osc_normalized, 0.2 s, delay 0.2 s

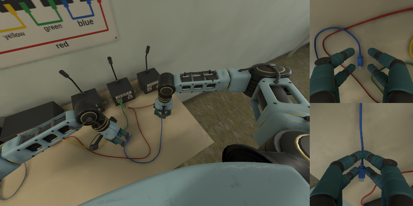R 401 -150 46, 1 1 -100, 36 93 1, 0, tips 18 -2 132, 19 7 132, -19 13 131, -19 -11 131. L 323 82 47, -20 -24 -95, 59 74 -31, 24, tips 19 20 131, 19 -20 131, -19 -20 131, -19 20 131. Base. Head -17 55. Camera 122 -21 580, 55 -17 -82, -29 -96 0

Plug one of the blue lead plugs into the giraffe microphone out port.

[0.019, -0.001, 0.010, 0.003, -0.014, 0.021, 1.00, 0.000, 0.000, 0.000, 0.000, 0.000, 0.000, 0.000, 0.000, 0.000, 0.000, 0.000, 0.000, 0.000, 0.000, 0.000, 0.000, 0.000, 0.000, 0.57, 0.000, 0.000, 0.000, 0.000, 0.000, 0.000, 0.000, 0.000, 0.000, 0.000, 0.000, 0.000, 0.000, 0.000, 0.000, 0.000, 0.000]
